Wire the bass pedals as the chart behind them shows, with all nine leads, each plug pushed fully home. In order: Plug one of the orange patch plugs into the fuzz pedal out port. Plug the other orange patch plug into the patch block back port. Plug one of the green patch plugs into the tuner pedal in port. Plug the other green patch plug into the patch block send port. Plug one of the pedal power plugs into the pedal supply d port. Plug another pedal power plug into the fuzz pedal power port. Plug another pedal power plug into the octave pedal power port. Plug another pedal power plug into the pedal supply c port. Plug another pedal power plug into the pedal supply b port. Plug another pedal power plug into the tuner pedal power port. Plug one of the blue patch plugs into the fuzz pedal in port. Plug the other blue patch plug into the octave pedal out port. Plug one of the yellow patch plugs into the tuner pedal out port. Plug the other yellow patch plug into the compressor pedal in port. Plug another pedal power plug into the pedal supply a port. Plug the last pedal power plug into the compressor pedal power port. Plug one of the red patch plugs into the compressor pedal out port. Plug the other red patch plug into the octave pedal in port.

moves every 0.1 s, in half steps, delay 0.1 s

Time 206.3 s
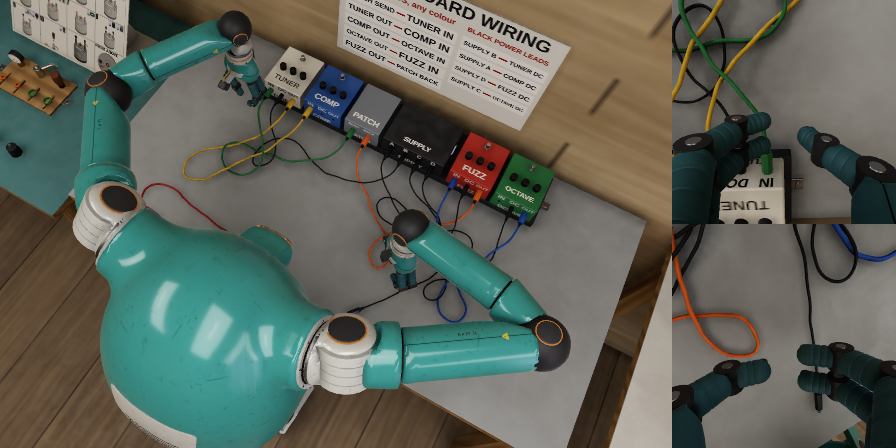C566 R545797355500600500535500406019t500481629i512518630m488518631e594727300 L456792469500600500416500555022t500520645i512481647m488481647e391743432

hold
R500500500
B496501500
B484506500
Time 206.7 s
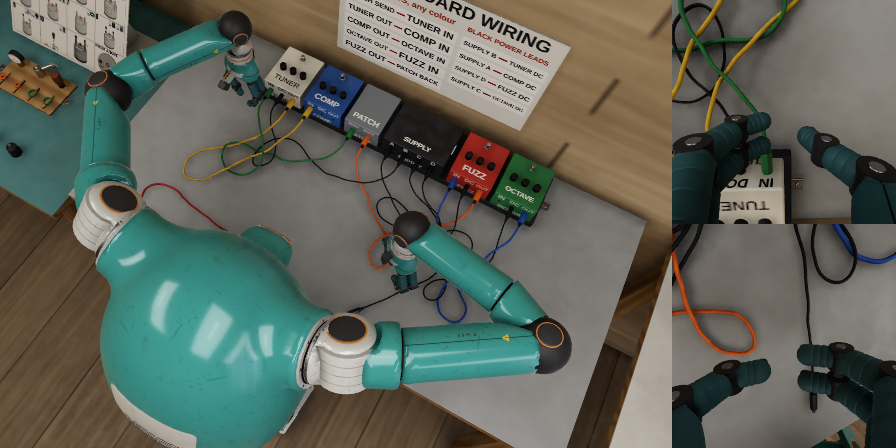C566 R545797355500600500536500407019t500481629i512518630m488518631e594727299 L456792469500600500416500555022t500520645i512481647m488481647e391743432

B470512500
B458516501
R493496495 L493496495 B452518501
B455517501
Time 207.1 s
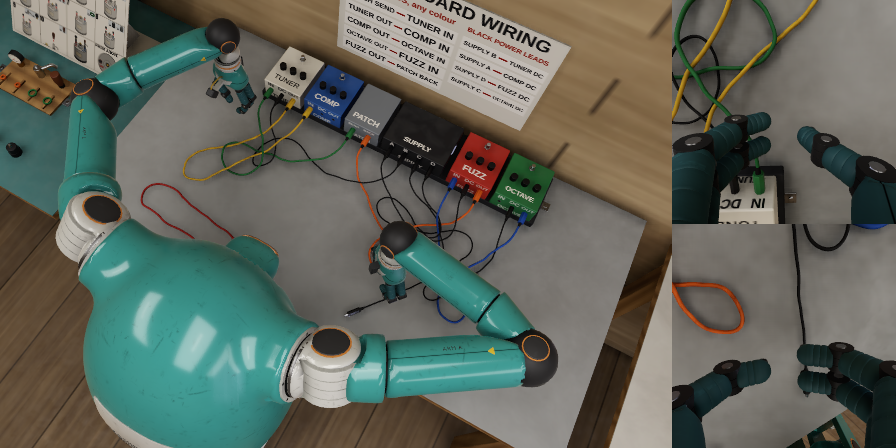C566 R536797348500600500536500407019t500481629i512518630m488518631e585727292 L447792462500600500416500555022t500520645i512481647m488481647e382743425

B465514500
B481508500
hold
hold
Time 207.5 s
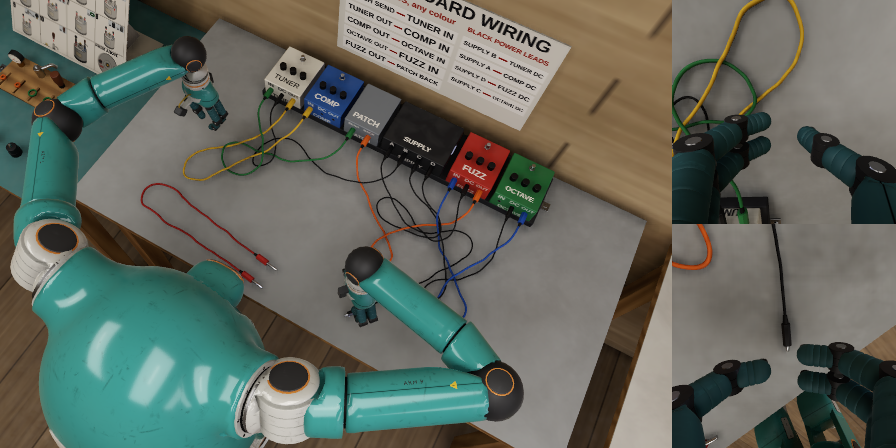C566 R522796336500600500536500407019t500481629i512518630m488518631e572727282 L433792450501600501416500554022t500520645i512481647m488481647e369744414

hold
hold
hold
hold
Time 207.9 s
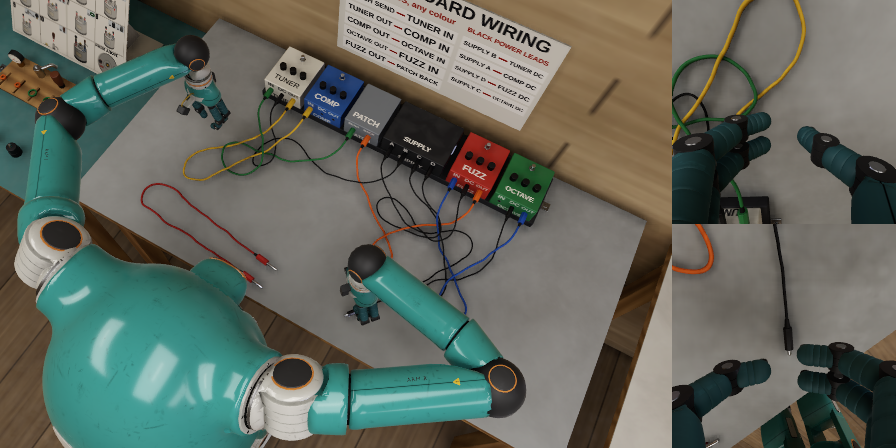C566 R523797337500600500536500407019t500481629i512518630m488518631e572727282 L435792452500600500416500554022t500520645i512481647m488481647e370743415

hold
hold
hold
R501516497500498500500
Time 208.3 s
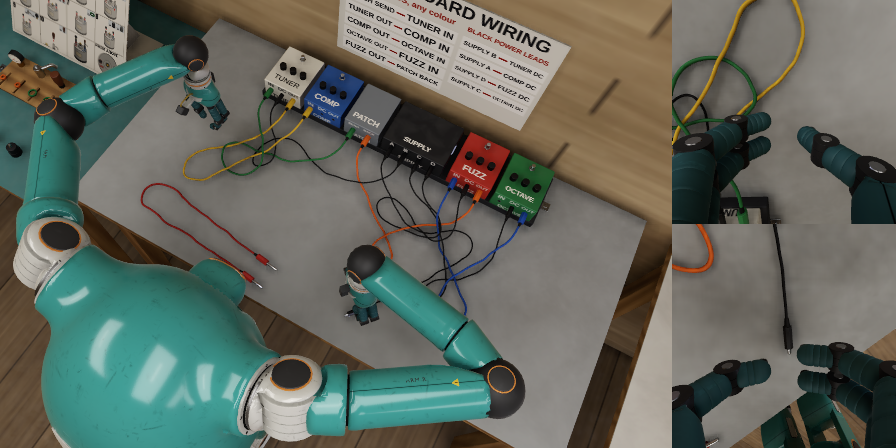C566 R523797337500600500536500407019t500481629i512518630m488518631e572727282 L434792451500600500416500554022t500520645i512481647m488481647e369743415

R503536496
R504556495500496500500
R506568494
R504568495
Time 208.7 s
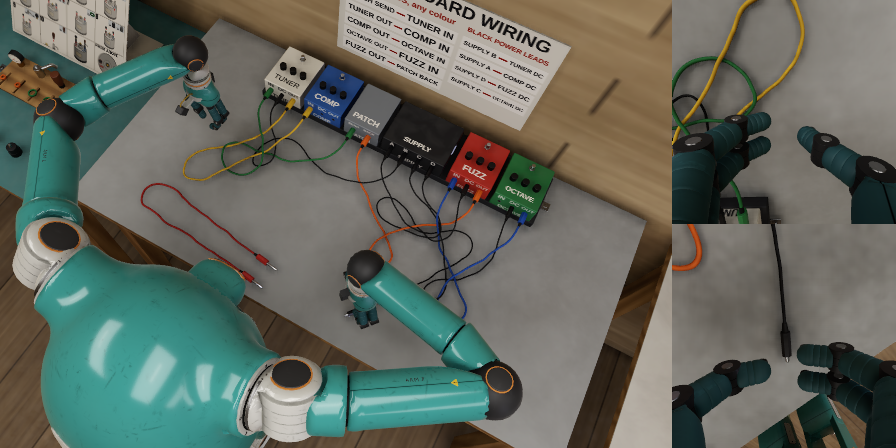C566 R523804337500600500538500407019t500481629i512518630m488518631e572731282 L434792451500600500416500554022t500520645i512481647m488481647e369743415

R502556499502498499500
R500538500
R500524500
R500512500
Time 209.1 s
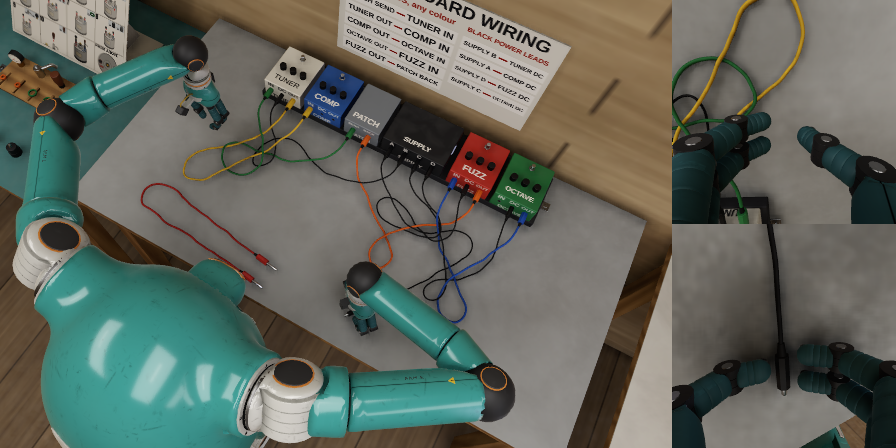C566 R524816336500600500539500408019t500481629i512518630m488518631e572738282 L434792451500600500416500554022t500520645i512481647m488481647e369744415

hold
hold
Rt500506501i500496501m500496501
hold
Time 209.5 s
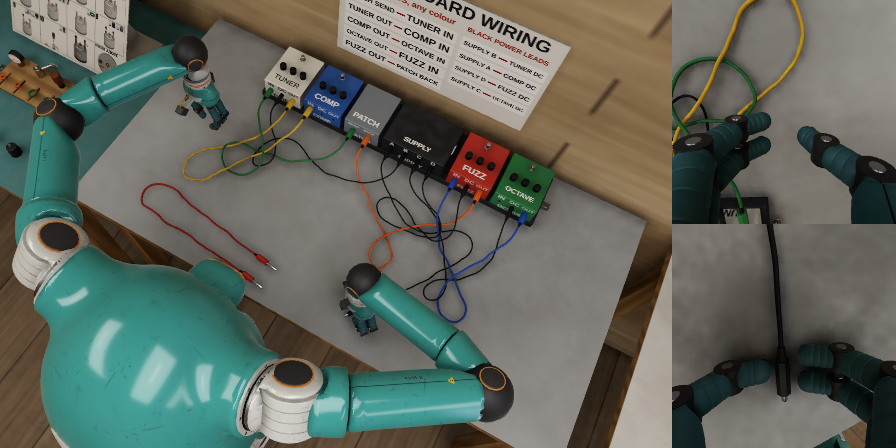C566 R524817336500600500539500408019t500482629i512518630m488518630e572738282 L434792451500600500416500554022t500520645i512481647m488481647e369743415

Ri500496501m500496501
Rt500503500i500495500m500496500
Rt500502500i500495500m500495500
Rt500498500i500495500
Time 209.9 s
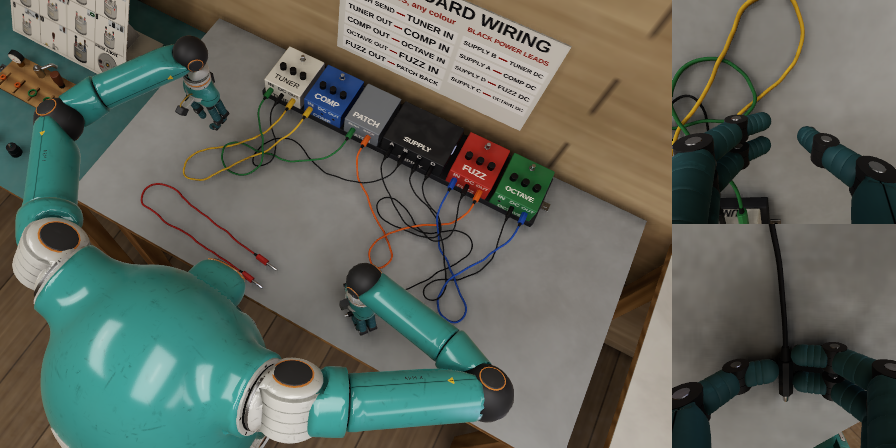C566 R524817336500600500539500408008t500487629i512513630m488513630e572738282 L434792451500600500416500554022t500520645i512481647m488481647e369744415

Rt500499500i500499500m500500501
Rt500503498i500498499m500499499
Rt500506496i500497498m500497498
Rt500507496i500496498
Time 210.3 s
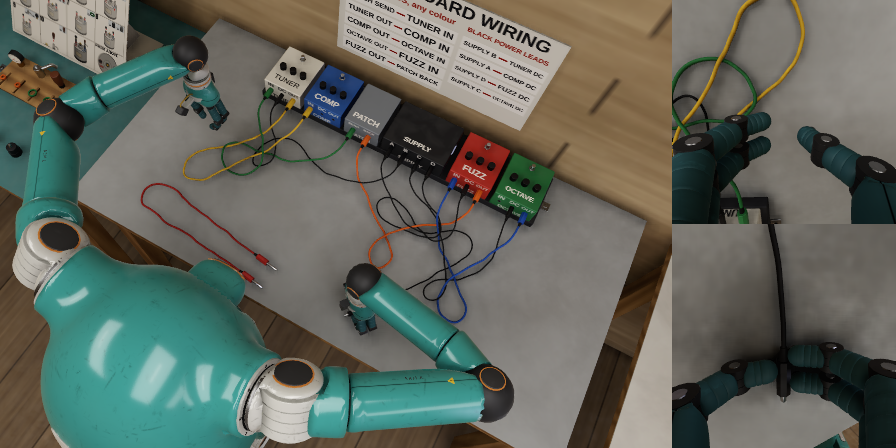C566 R524817336500600500539500408007t500487628i512511630m488512630e572738282 L434792451500600500416500554022t500520645i512481647m488481647e369744415

R500494500i500495498m500495498
R498476501t500506498
R498448501500502500500t500504499i500496499m500496499
R497424502t500503499i500497499m500497499
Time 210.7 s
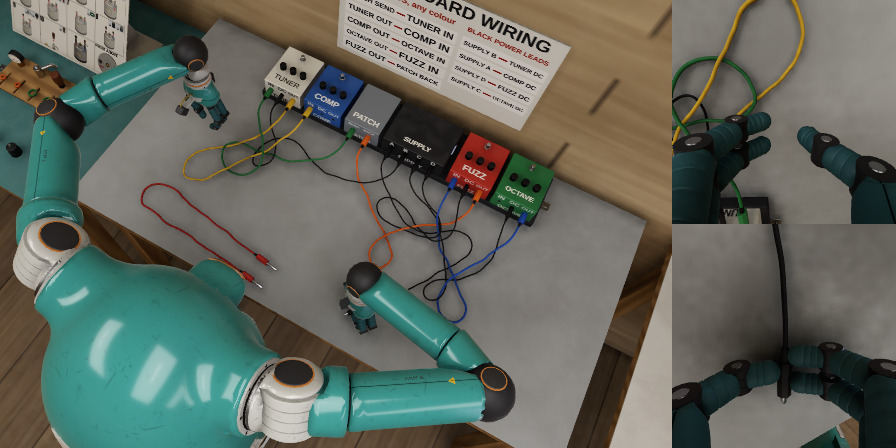C566 R524813336500600500539500408005t500489628i512511630m488511629e572737282 L434792451500600500416500554022t500520645i512481647m488481647e369744415

R483422519497518499500
R460440543493544499500t500504498i500496498
R439466564488564500500m500496498
R429486574487574501500t500505497i500495497m500495498e468530628
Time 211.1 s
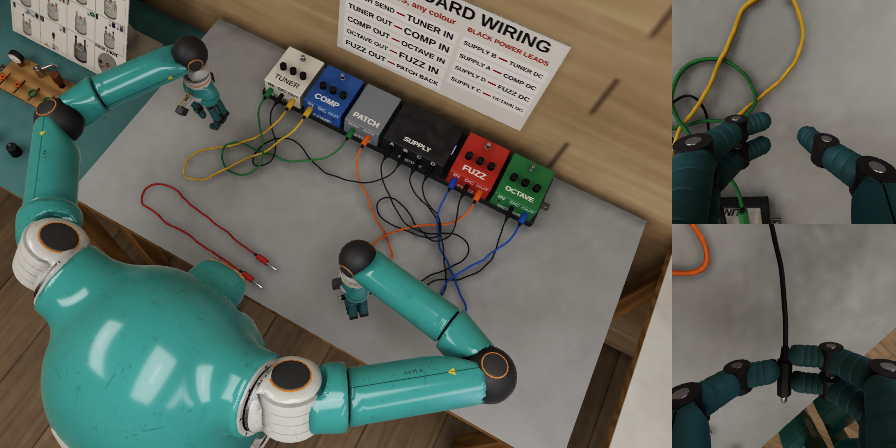C566 R518799342501600497518497402005t500488628i512511630m488512630e572732288 L434792451500600500416500554022t500520645i512481647m488481647e369743415

R426498576487578501500
R426500576488582502500t500506497i500494497m500494498
R427500575490586506500
R427500575491590508500
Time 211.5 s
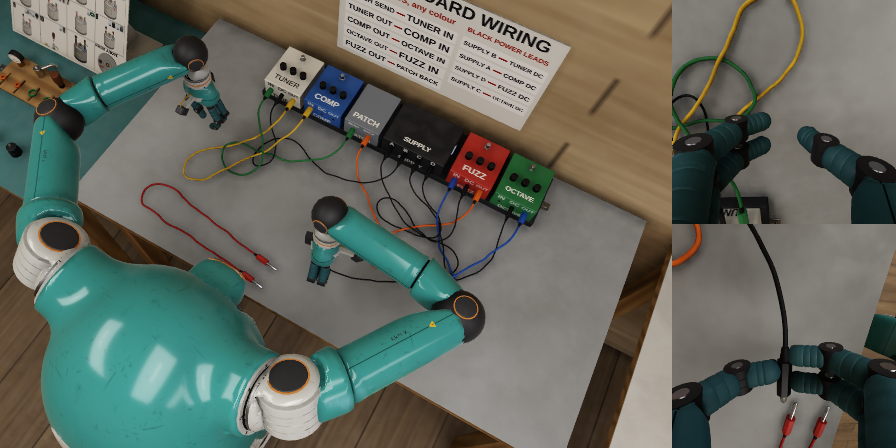C566 R502798358495599488461487409005t500489628i512511630m488511630e563739314 L434792451500600500416500554022t500520645i512481647m488481647e369744415

R428502572491594509500
R432502570494598510500
R436500566496600509500e468516534
R440500561497600511500e473514526
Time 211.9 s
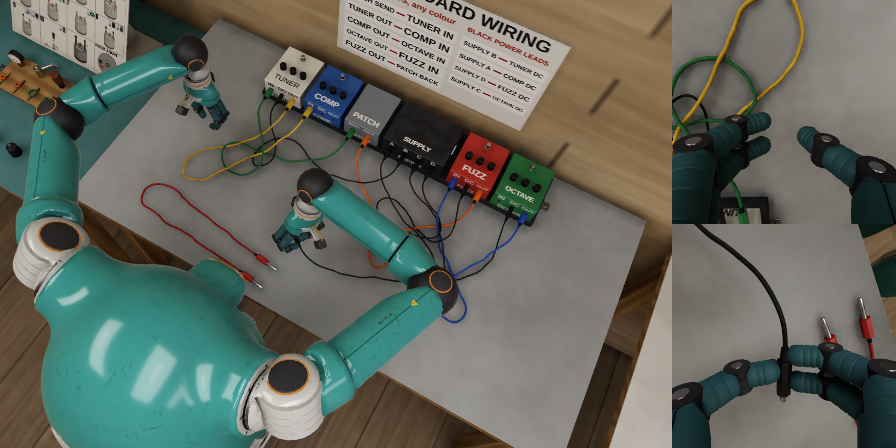C566 R487798374480598490412478457005t500489628i512510630m488511630e554744327 L434792451500600500416500554022t500520645i512481647m488481647e369743415

R446500555500596512500
R449502549501592511500
R458500540502576508500
R468500529503556505500
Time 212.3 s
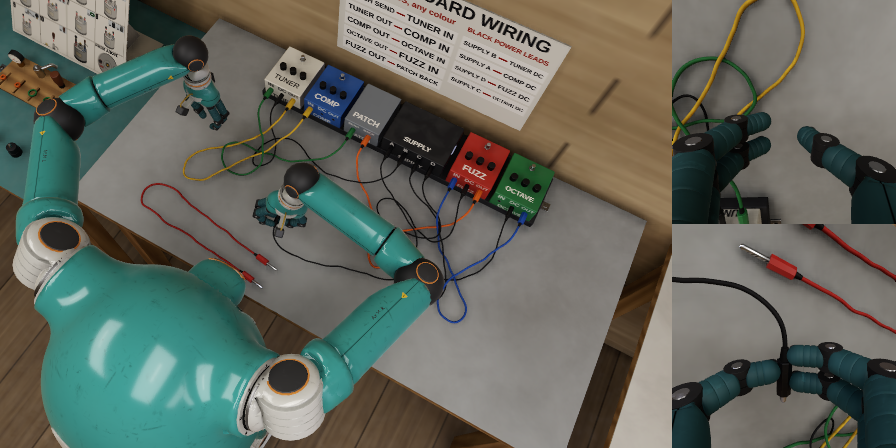C566 R475798386472596507407471522005t500489628i512510630m488511630e549748332 L434792451500600500416500554022t500520645i512481647m488481647e369744415

R482500517502534503500t500505498i500495498m500495497
R492500507501516502500t500504499i500496498m500496497
hold
Rm500496498
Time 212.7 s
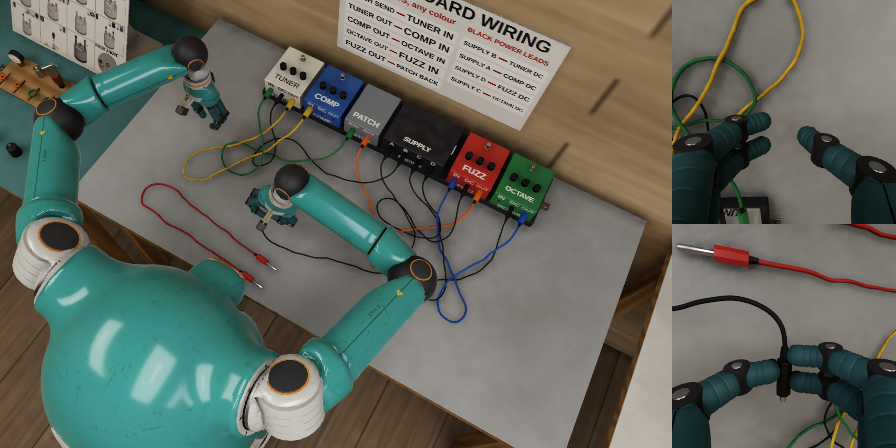C566 R472798389472595514414469542005t500488629i512510630m488511630e546750334 L434792451500600500416500554022t500520645i512481647m488481647e369743415

hold
B501500500
B509503500
B523509500
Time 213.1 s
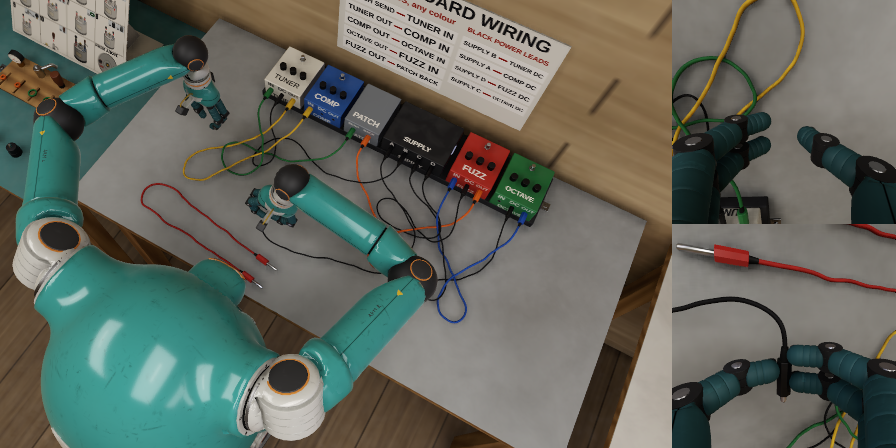C566 R472798389472595514414469541005t500488629i512510630m488511630e546750334 L434792452500600500416500554022t500520645i512481647m488481647e369743415

B537515500
B546518501
B547518501
B541516500
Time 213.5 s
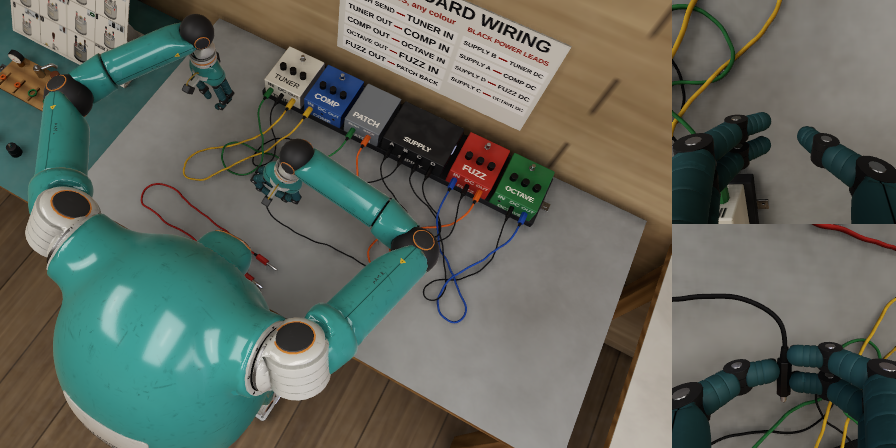C566 R474798407472595513414469541005t500488629i512510630m488511630e548750349 L436792469500600500416500554022t500520645i512481647m488481647e371743429

B528511500
B512505500
hold
hold
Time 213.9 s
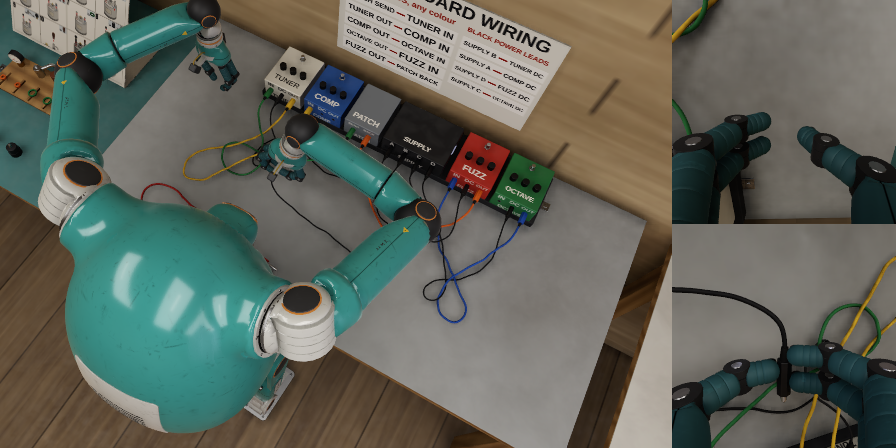C566 R476798418472595513414469541005t500488629i512510630m488511630e550750363 L438793481500600500416500554022t500520645i512481647m488481647e373743443

hold
hold
hold
hold
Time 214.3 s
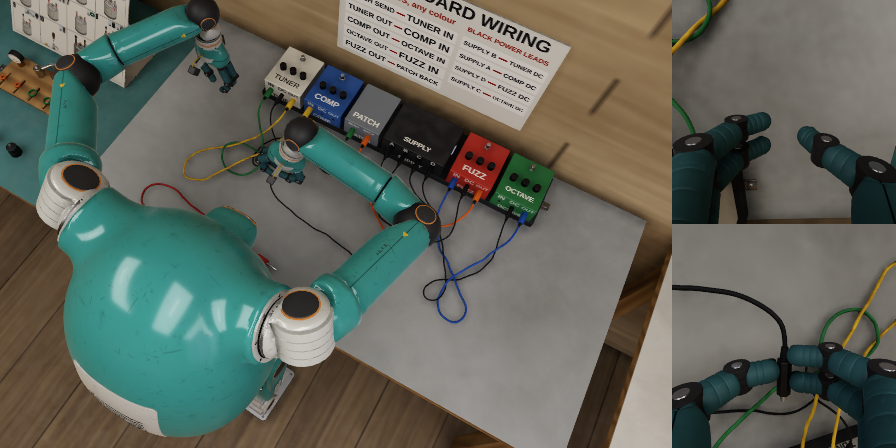C566 R475798417472595513414469541005t500488629i512510630m488511630e550750362 L438792479500600500416500554022t500520645i512481647m488481647e373743442

hold
hold
hold
R509500516
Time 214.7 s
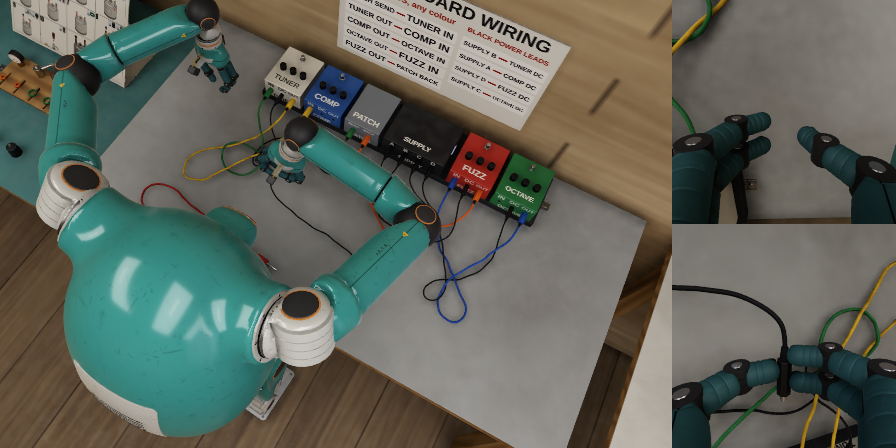C566 R475798417472595514414469541005t500488629i512510630m488511630e550750362 L438792479500600500416500554022t500520645i512481647m488481647e373743442

R519500535
R531500556
R543500572
R548500581
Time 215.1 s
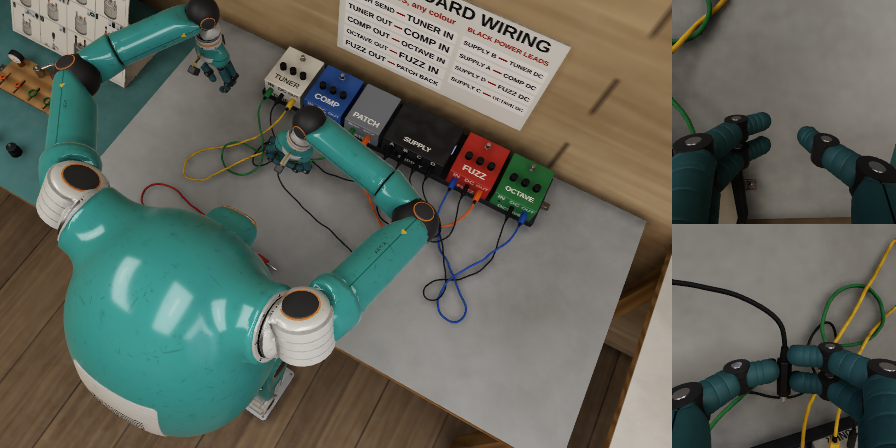C566 R481798426472595513414469541005t500488629i512510630m488511630e549749364 L438792479500600500416500554022t500520645i512481647m488481647e373743442

R549502585
R545512580t500505497i500496498
R543522572t500506497
R531528551t500507496i500495498m500495497
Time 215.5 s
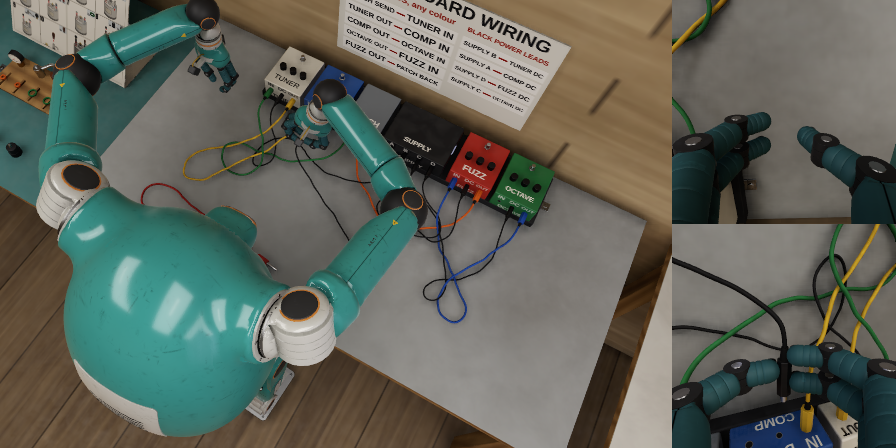C566 R491800444472595513414469541005t500488629i512510630m488511630e543747369 L438792479500600500416500554022t500520645i512481647m488481647e373743442

R519526533501500497500m500494497
R509516516i500494497
Rt500505498i500496498m500496498
hold
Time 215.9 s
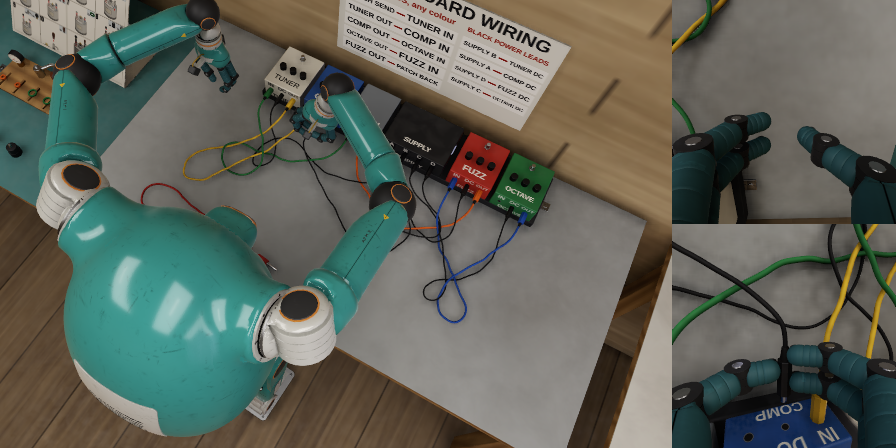C566 R494804450472595513414470541005t500489629i512510630m488511630e538748373 L438792479500600500416500554022t500520645i512481647m488481647e373743442

hold
R504504511t500505497
R509506525502498499500
R514506533503496501500
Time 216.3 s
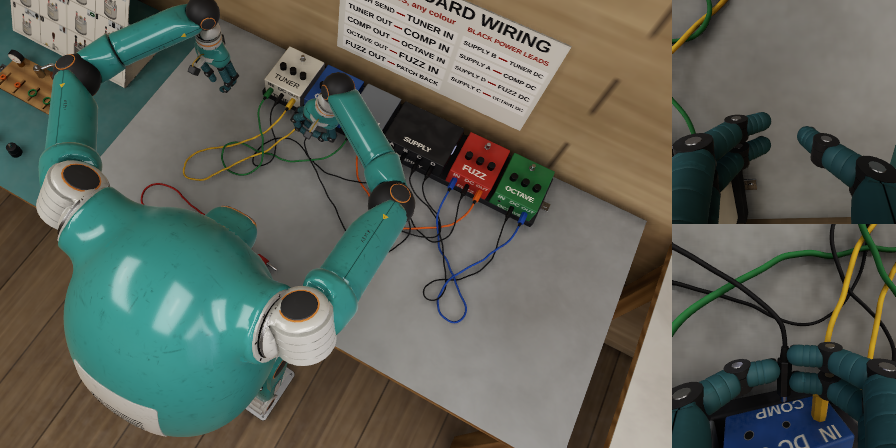C566 R495805451473595513414470541005t500488630i512510630m488511630e538748373 L438792479500600500416500554022t500520645i512481647m488481647e373743442

R516506532502496499500
R514504524
R508500518
R508500514
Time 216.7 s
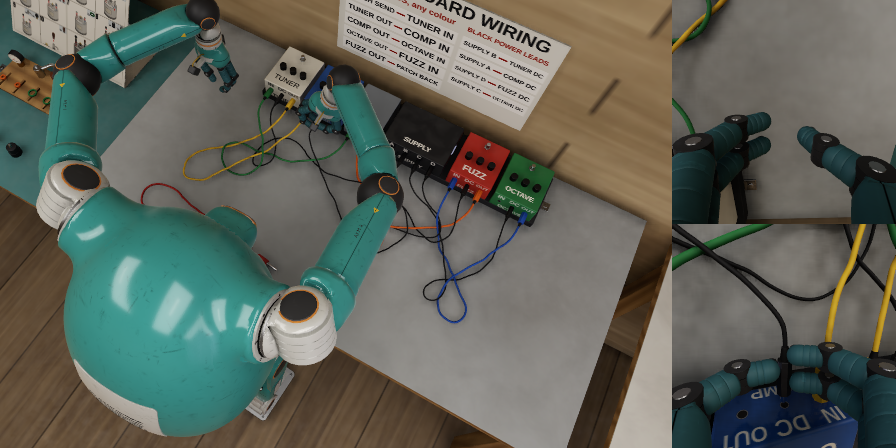C566 R498806457473595514413470539005t500488629i512510630m488511630e532747376 L438792479500600500416500554022t500520645i512481647m488481647e373743442

R508500514m500495498
R510500513
R510500513t500506497i500495498
R509500511t500507496i500494497m500494497
